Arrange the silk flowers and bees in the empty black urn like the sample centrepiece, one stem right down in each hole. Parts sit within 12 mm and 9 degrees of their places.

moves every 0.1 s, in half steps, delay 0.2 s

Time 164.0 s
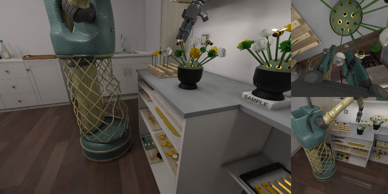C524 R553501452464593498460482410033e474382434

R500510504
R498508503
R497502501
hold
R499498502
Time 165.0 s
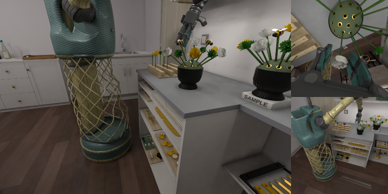C524 R553506453465594494458479411053e476383436

R502474504
R507452508500498500500
R504448516499492497500
R502458524501482494500
R504474537502468489500e485470514
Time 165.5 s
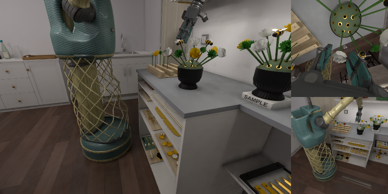C524 R554498454466594493461480410053e474379437

R506490545499456486500
R510502550495448488500
R514508552495444493509
R520518553496444495500
R524524551494446499500
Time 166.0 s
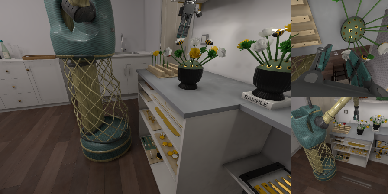C524 R556496467481596481499480402055e473374443

R528528551492446502500
R530530552491444504500
R535528555491444508500e543518553
R537526556489446512500
R537526556488448514500
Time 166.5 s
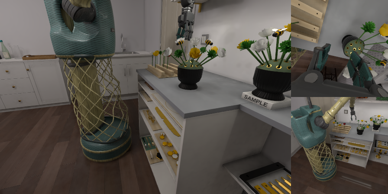C524 R564503481492594466550474417062e484378454

R537528556489448515500
R538526554488448516500
R538524554487448518500
R540524555486450520500
R541524556485450522500e542540568
